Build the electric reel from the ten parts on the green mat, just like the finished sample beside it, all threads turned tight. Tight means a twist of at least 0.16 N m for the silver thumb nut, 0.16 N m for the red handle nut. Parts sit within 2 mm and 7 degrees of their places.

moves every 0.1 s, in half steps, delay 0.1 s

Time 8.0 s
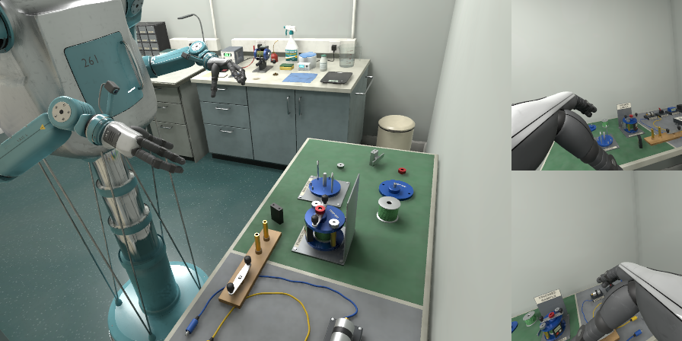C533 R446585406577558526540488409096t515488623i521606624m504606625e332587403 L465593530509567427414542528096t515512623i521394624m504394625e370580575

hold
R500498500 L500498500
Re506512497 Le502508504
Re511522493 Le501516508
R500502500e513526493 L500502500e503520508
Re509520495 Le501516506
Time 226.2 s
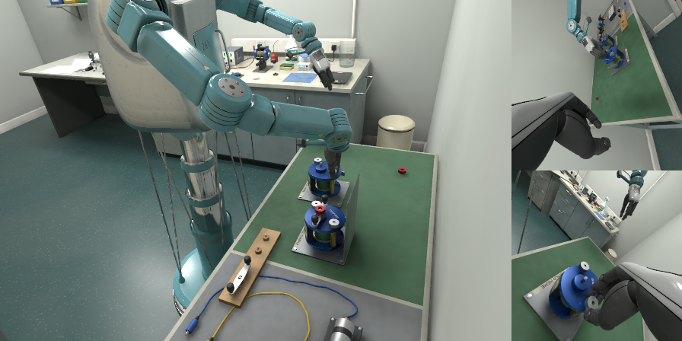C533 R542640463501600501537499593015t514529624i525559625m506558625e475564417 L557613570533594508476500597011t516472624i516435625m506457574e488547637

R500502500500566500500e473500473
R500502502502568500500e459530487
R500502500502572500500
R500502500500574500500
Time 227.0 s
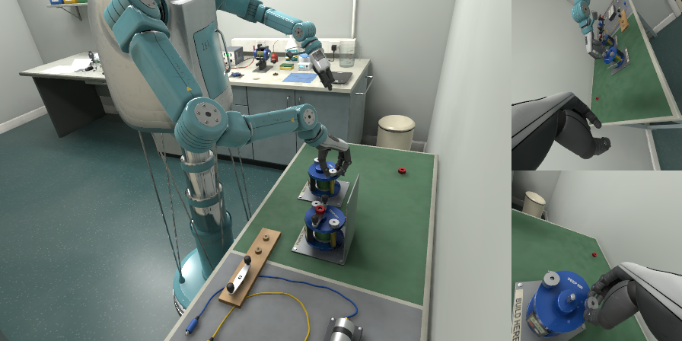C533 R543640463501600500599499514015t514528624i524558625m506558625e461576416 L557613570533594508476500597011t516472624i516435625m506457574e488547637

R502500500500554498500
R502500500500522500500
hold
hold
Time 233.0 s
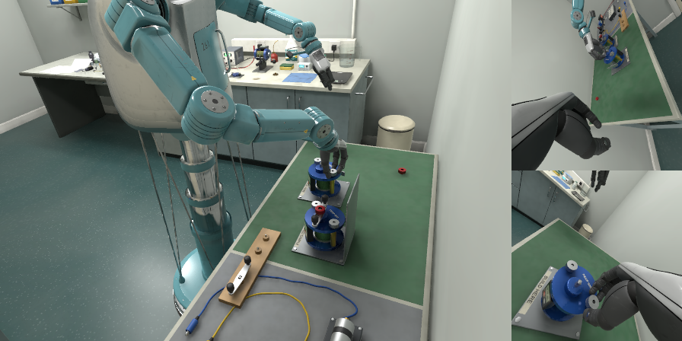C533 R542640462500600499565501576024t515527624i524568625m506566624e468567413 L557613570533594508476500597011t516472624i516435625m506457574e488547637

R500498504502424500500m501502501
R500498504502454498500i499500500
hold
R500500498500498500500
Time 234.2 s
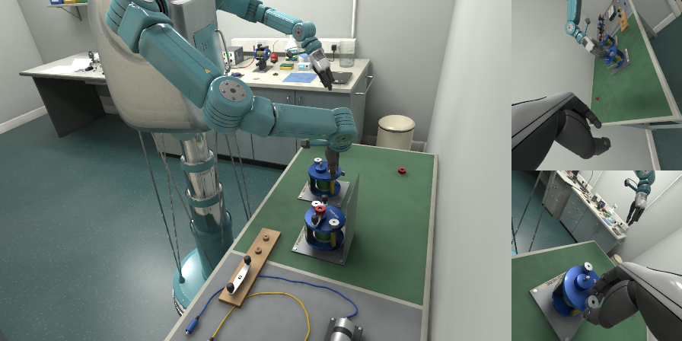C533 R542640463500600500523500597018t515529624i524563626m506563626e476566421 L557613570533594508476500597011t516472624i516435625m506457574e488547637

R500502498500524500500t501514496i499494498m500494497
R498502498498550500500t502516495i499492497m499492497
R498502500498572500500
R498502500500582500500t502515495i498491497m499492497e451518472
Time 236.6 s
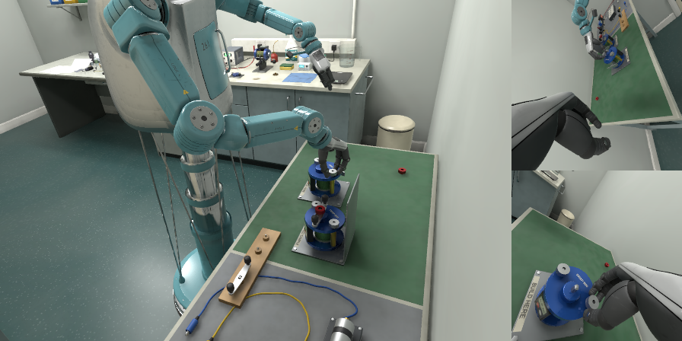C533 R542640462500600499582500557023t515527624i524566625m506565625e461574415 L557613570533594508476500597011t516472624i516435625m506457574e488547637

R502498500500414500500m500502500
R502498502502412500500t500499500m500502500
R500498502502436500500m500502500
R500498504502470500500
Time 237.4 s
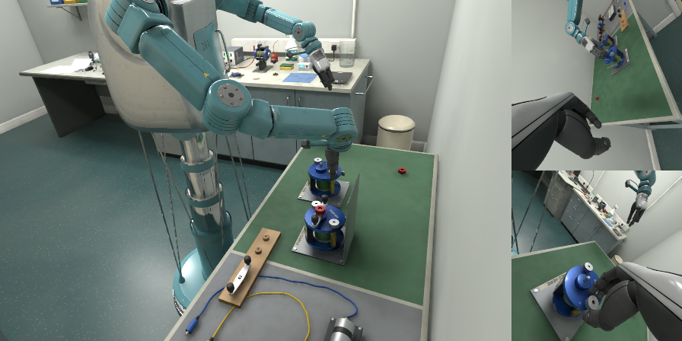C533 R542640462500600500521500598027t515526624i524568625m506568625e475568422 L557613570533594508476500597011t516472624i516435625m506457574e488547637

hold
R500500500500502500500t500504500i500495500m500495500
R500502498500504500500t500504500m500497500
R500502498500510500500t500502499m500499499
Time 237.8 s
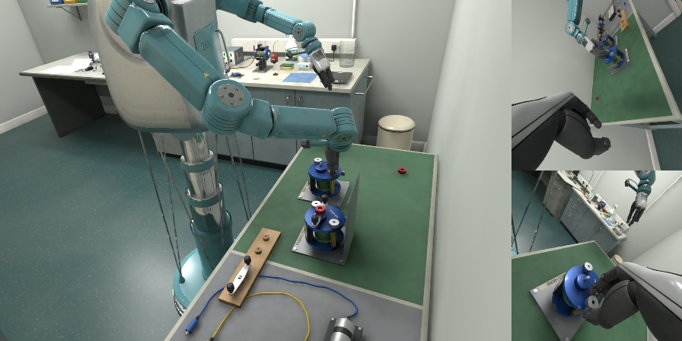C533 R542640463500600500522500598018t515529624i524563626m506563626e475568422 L557613570533594508476500597011t516472624i516435625m506457574e488547637

R500502498500516500500t501508498i499495498m500496498e490498483
R498502498498538500500t501514496i498492497m500493497
R498502498498568500500t502515495
R498502500500586500500t502515495i498491497m500492497e436532475
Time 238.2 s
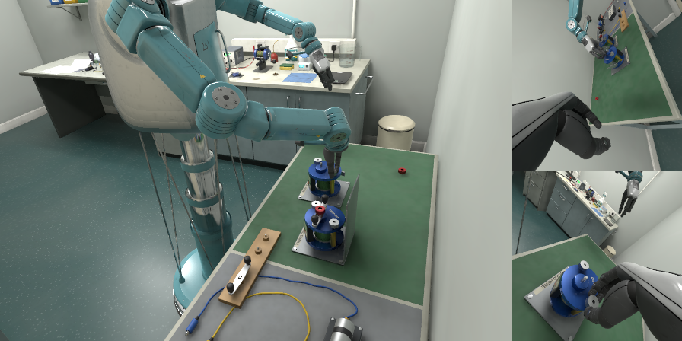C533 R542640462500600499542501591016t515531624i524562625m506562625e473568419 L557613570533594508476500597011t516472624i516435625m506457574e488547637

R498502502502590498500e427558504
R500502500502592498500t502514496e433564525
R500500500500598500500m499492497
R500500500500604500500
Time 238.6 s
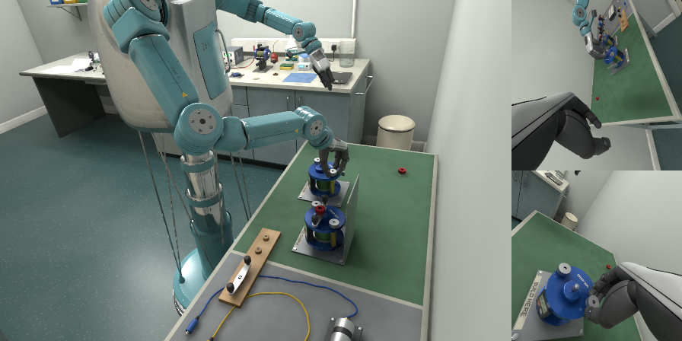C533 R542640462500600500589500546015t515531624i524562625m507562625e459578418 L557613570533594508476500597011t516472624i516435625m506457574e488547637

R502500500500606498500
R500500498498598498500
R500500498498560498500
R500500498498522500500
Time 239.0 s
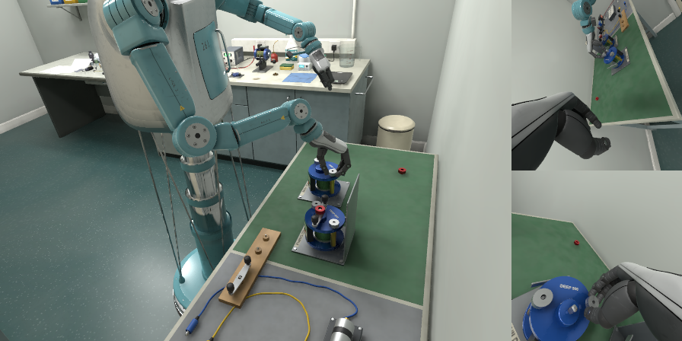C533 R542640463500600500598500478015t515531624i524561625m506561625e453589432 L557613570533594508476500597011t516472624i516435625m506457574e488547637

hold
hold
R500500498500496500500t502511497i499494498m500495498
R500498498500486500500t500503499i500498499m500499499
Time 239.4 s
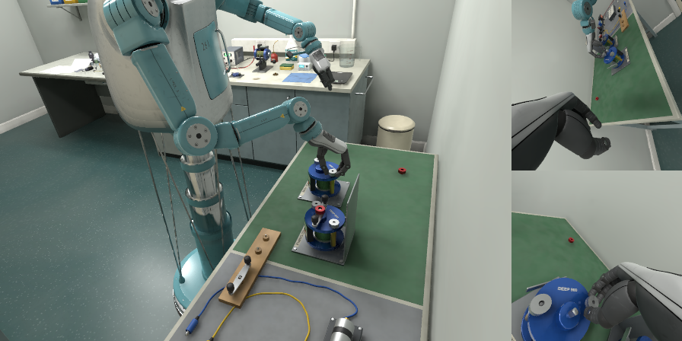C533 R542640463500600500597500474015t515531624i524562625m506561625e453590435 L557613570533594508476500597011t516472624i516435625m506457574e488547637

R500500498500450500500t500499500i500501500m500501500
R502500500500414500500t499499500i500501500m500502500
R500500500500398500500t499498500i500502500m500502500
R498500502500396500500t499498500i500502500m500503500
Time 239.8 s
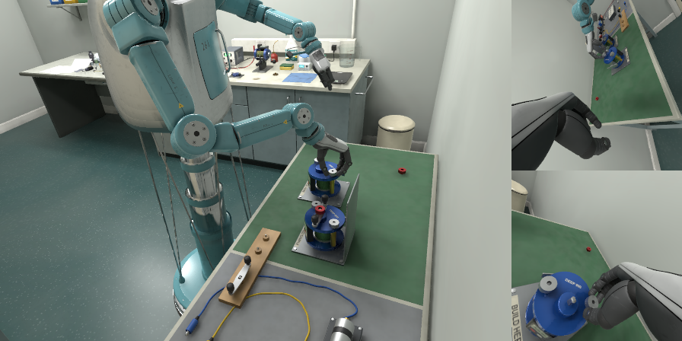C533 R542640462500600499598500517019t516529624i524563625m506563625e454586426 L557613570533594508476500597011t516472624i516435625m506457574e488547637

R500498500502400502500t499497500i500503500
R500498498502406502500t500499500m500502500
R502498498502408500500m500502500
R502498500502408500500m500502500
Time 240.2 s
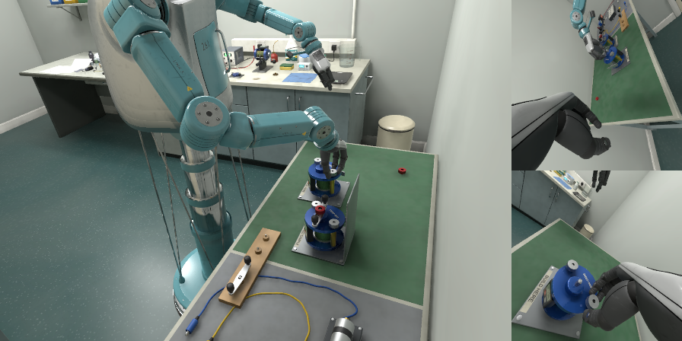C533 R542640462500600499563501577024t515527624i524567625m506565625e463574417 L557613570533594508476500597011t516472624i516435625m506457574e488547637

R502498502502418500500
R500498504502450500500t500499500i500501500
R500498502
hold
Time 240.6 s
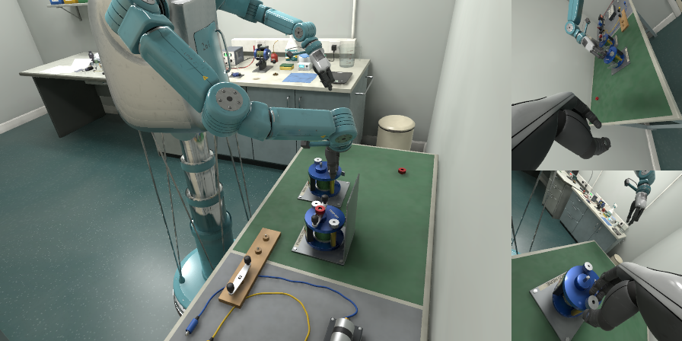C533 R542640463500600500521500598026t515527624i524567625m506567625e474570423 L558613570533594508476500597011t516472624i516435625m506457574e488547637

Rm501501500
Rt500503500i500497500m501497500
Rt500504500i500496500m500496500
Ri500495500
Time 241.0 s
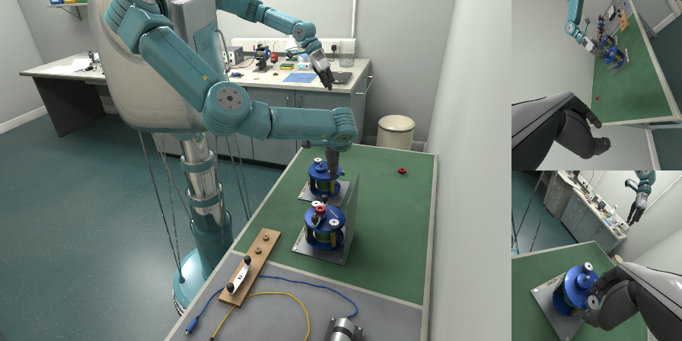C533 R542640462500600500521500598024t515527624i524566625m507566625e475570424 L557613570533594508476500597011t516472624i516435625m506457574e488547637

R500502500500502498500t500504500i500495500m500496500
R500502500500506500500
R500502498500512500500t501503499i499499499m500499499
R500502498500528500500t501509497i499496498m500497498
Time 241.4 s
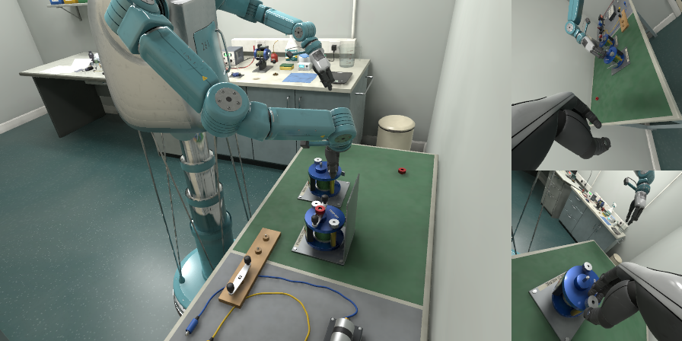C533 R542640463500600500524500597018t515530624i525562626m507563625e474570423 L557613570533594508476500597011t516472624i516435625m506457574e488547637

R498504498498558500500t502515495i498493497m499494497
R498502502500584500500e432536474
R500500502502596498500t502514496i498492498m500494498e421558503
R500500500500600498500m500494498
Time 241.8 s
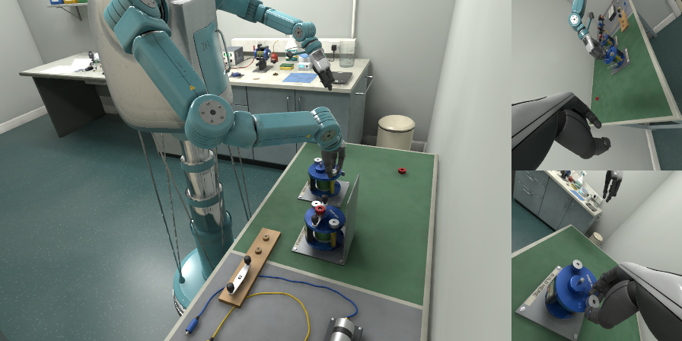C533 R542640462500600499565501576016t514532623i524563625m506562624e466574418 L557613570533594508476500597011t516472624i516435625m506457574e488547637

R502500500500604500500i499492498e440560546
R502500500500604498500
R502500500500606498500
R502500498498600500500
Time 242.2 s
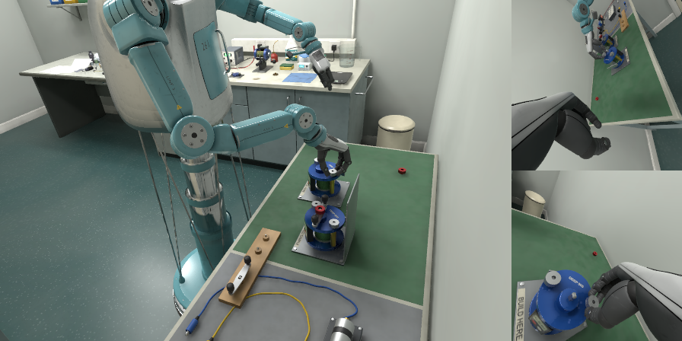C533 R542640462500600500599500512015t514531624i524562625m506562624e453587427 L557613570533594508476500597011t516472624i516435625m506457574e488547637

R502500498498564500500
R502500498498524500500
hold
hold
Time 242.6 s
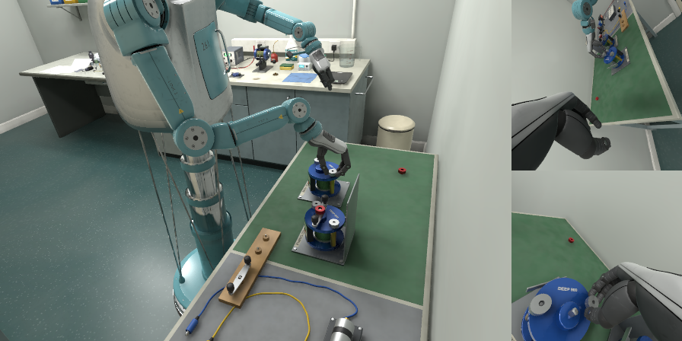C533 R542640463500600500597500474015t514531624i524562625m506561624e450592440 L557613570533594508476500597011t516472624i516435625m506457574e488547637

R502500498498496500500t502511497i499495499m500497499
R502500498500486500500t500504499i500498499m500499499
R502500498500450500500t500499500i500501500m500501500
R502500500498412502500i500501500m500501500
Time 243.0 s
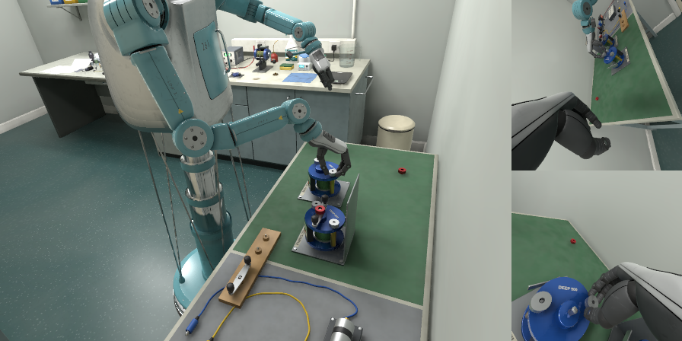C533 R542640463500600500598500482017t515530624i524562625m506562624e450592439 L557613570533594508476500597011t516472624i516435625m506457574e488547637

R500500500500394502500t500499500i500502500m500502500
R500500500500392502500t499498500i500503500m500503500
R500500498500394500500m500503500
R500500498502398500500
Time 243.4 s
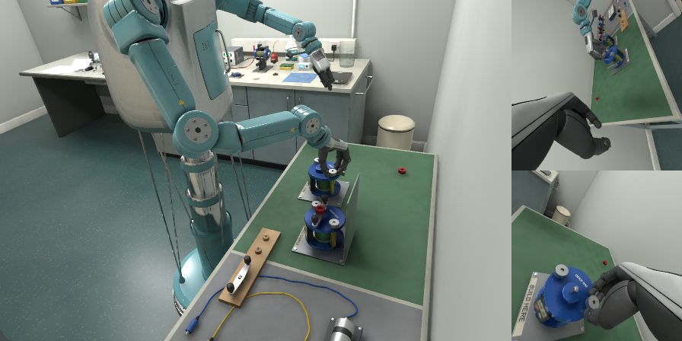C533 R542641463500600499585501553022t515528624i524565625m506564624e456583422 L557613570533594508476500597011t516472624i516435625m506457574e488547637

R502498496502398500500t500499500i500501500m500502500
R502496500502398500500i500501500m500502501
R502494502502426500500t501499500
R500496504502466500500
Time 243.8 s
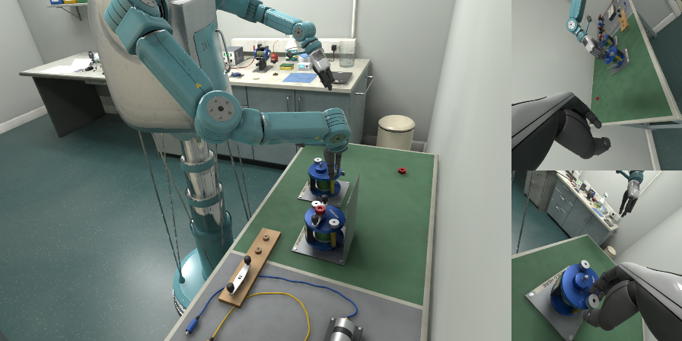C533 R542640462500600500529500596025t514527624i524567625m506567625e470574423 L557613570533594508476500597011t516472624i516435625m506457574e488547637

hold
Ri500501500
hold
hold
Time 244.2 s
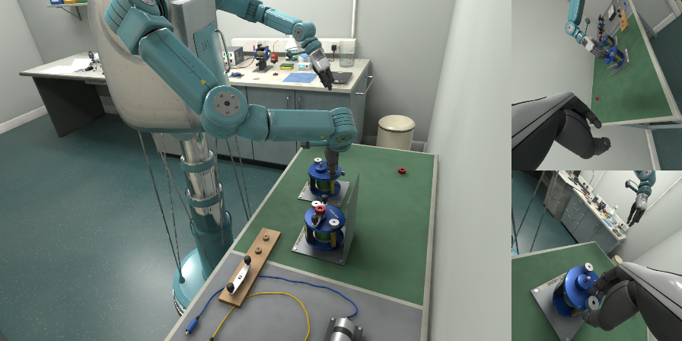C533 R542640462500600500521500598026t515527624i524567625m506567625e474572425 L557613570533594508476500597011t516472624i516435625m506457574e488547637

R502500498
R502502498
hold
hold
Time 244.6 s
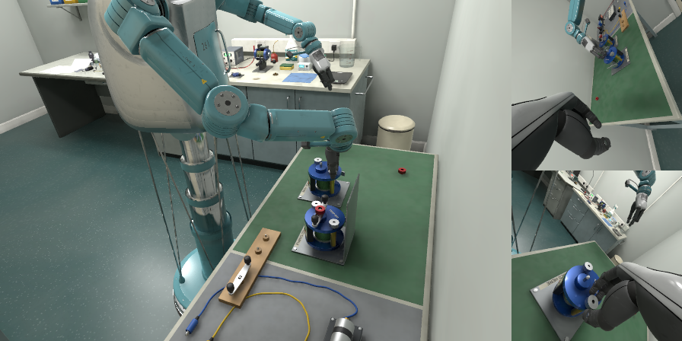C533 R542640462500600500521500598026t515526624i524568625m506567625e474572425 L557613570533594508476500597011t516472624i516435625m506457574e488547637

Ri499499500m500499500
Rt500504500i499496500m500495500
R500502500500504500500
R500502500500506500500i500496500m500495500
R500502498500510500500t500503500i500496500m500497500
R500500498500522500500t500504499i500498499m500498499
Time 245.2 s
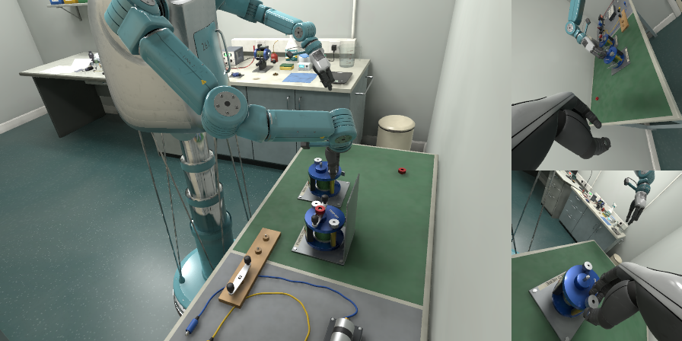C533 R542640462500600500523500597019t515529624i524564625m506563625e473572425 L557613570533594508476500597011t516472624i516435625m506457574e488547637

R500502500498554500500t501510497i499496498m500496497
R498502502500584500500t502515495i499493497m500493496e433532472
R498500502502598500500m500494498e422550495
R500500502502600500500i499492498m500494498
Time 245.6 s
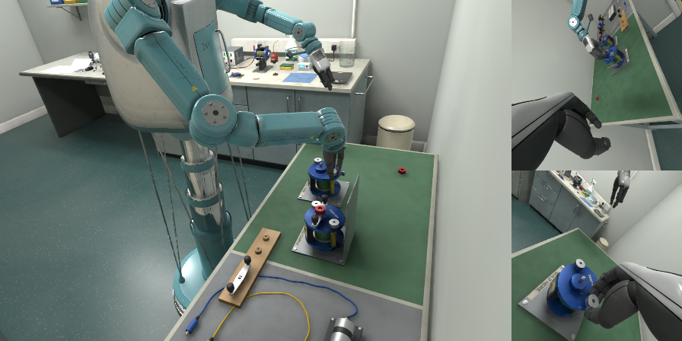C533 R542641462500600499557501582015t514532623i524564625m506561624e465576421 L557613570533594508476500597011t516472624i516435625m506457574e488547637

R500500502500602498500e441556544
R502500502500604498500
R502500502500606500500t503514496
R502500500500602500500e485540593
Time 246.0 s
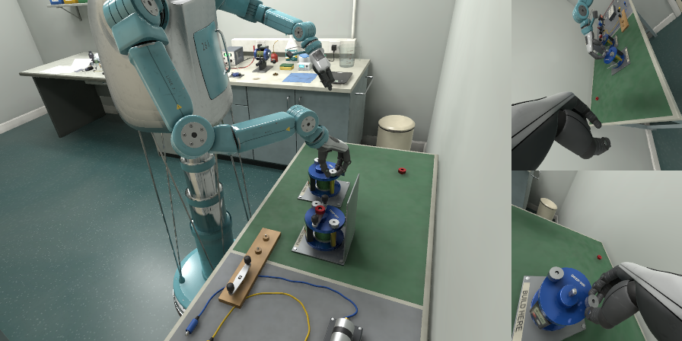C533 R542641462500600500597500523015t514531623i524563625m506560624e452588428 L557613570533594508476500597011t516472624i516435625m506457574e488547637

R502500500500568498500
R502498500498528500500
hold
Rt504515495
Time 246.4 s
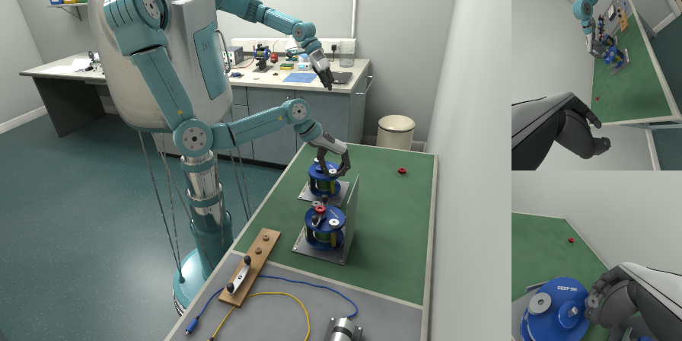C533 R542641462500600500597500474015t514531624i524562625m506560624e450593441 L557613570533594508476500597011t516472624i516435625m506457574e488547637

Rt503513497i499495499m500496499
R504498500500496500500t501505499i499498500m500499500
R504498500500488500500t499500500i500501500m500501500
R502500500500454500500t500499500
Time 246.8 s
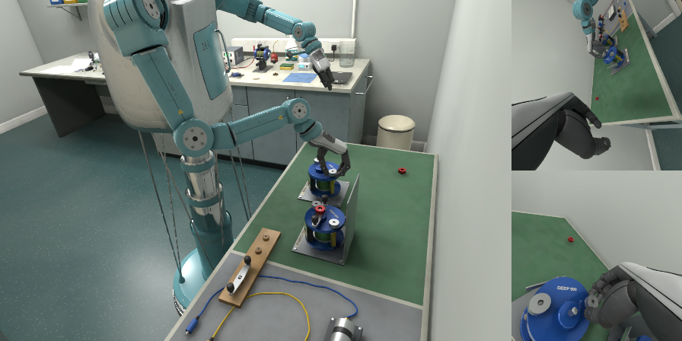C533 R542641462500600500597500474016t515530624i524563625m506560625e450593441 L557613570533594508476500597011t516472624i516435625m506457574e488547637

R502500502500416500500t500499500i500502500m500502500
R500500500500396502500t500499500i500503500m500503500
R500500500500390502500t500498500i500502500
R500500498502394502500
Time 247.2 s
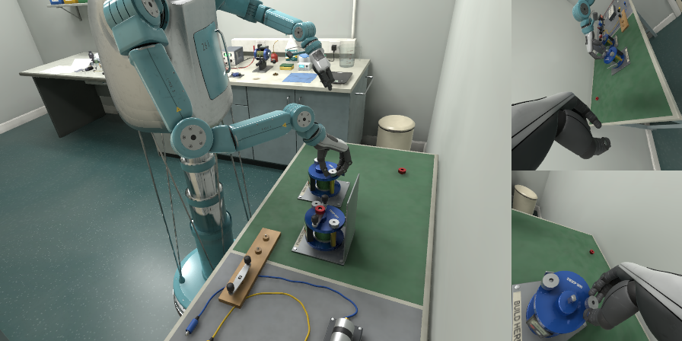C533 R542640463500600499597500525021t515528624i524565625m506563625e453587428 L557613570533594508476500597011t516472624i516435625m506457574e488547637

R500500498502398502500i500501500m500503500
R500500498502398502500m500503500
R502498500502398500500i500502500
R502496502502424500500
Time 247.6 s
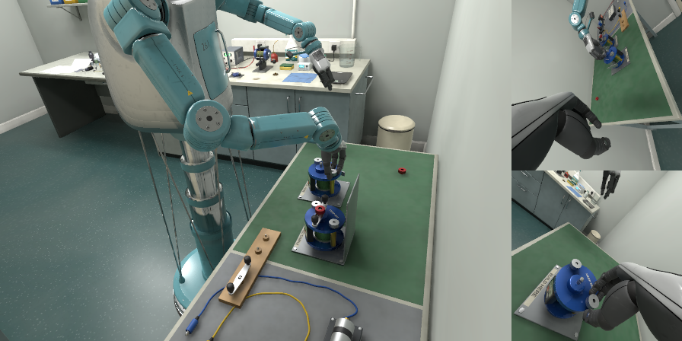C533 R542641462500600499553501585025t514526624i524566625m506566625e465576421 L557613570533594508476500597011t516472624i516435625m506457574e488547637

R502496502502462500500
Rm500501500
hold
Rt501501500i500501500
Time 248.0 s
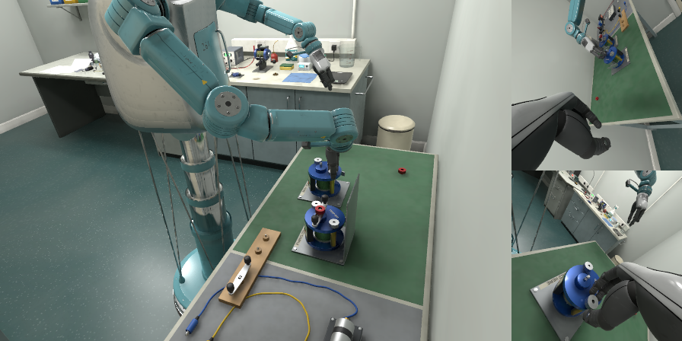C533 R542640462500600500521500598026t514526624i524568625m506567625e474573426 L557613570533594508476500597011t516472624i516435625m506457574e488547637

Rt501505500i500496500m500496500
R500500500500502500500
Rt500504500
R500502500500504500500t500499500i500496500m500496500
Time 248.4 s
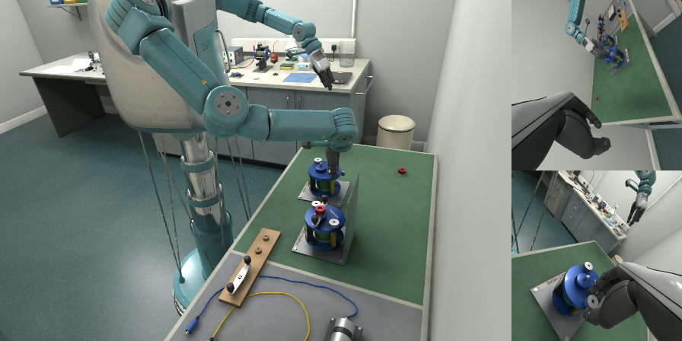C533 R542640462500600500521500598020t515530624i524565625m506565625e474573426 L557613570533594508476500597011t516472624i516435625m506457574e488547637

R500502500500510500500t500503499i499499500m500499500
R500502500500516500500t501510497i499497499m500497499
R498502498500538500500t502517495i499495498m500496498e469508474
R500502500500570500500i499493497m500495497
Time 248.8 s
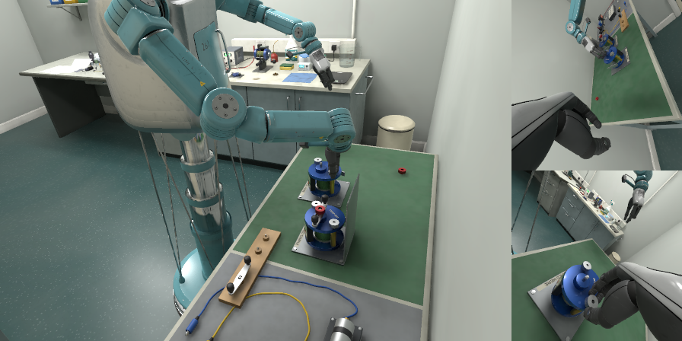C533 R542640462500600500528500596017t515531624i524564625m506563625e472573425 L557613570533594508476500597011t516472624i516435625m506457574e488547637

R500502500500590500500i499492498m499494498e435530472
R500500502500596500500
R500500502500598500500
R502502502500600498500m500495498
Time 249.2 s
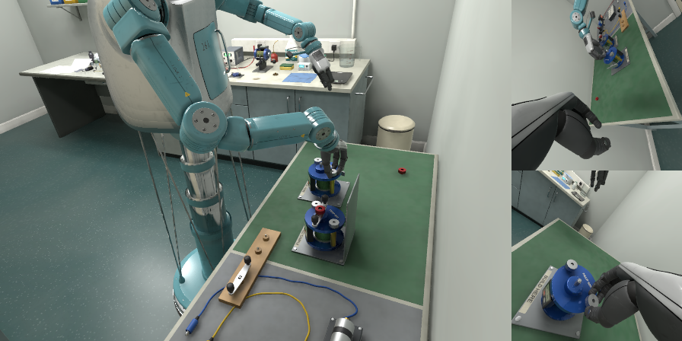C533 R542641462499600499576501565015t515532624i524564625m506562624e460579419 L557613570533594508476500597011t516472624i516435625m506457574e488547637

R502502502500604498500e457560576
R502500500500606498500
R502500500500590498500
R504500500498552500500
